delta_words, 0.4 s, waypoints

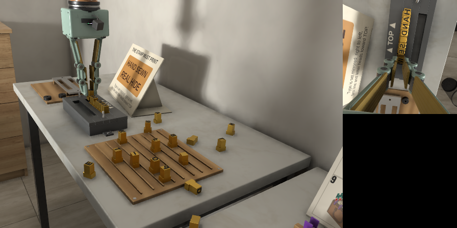R -249 294 951, 1 100 0, -82 1 -57, 15. Camera 369, 2 36 93, 100 -6 0

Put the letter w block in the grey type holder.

R right 2 down 15 near 3 close 15
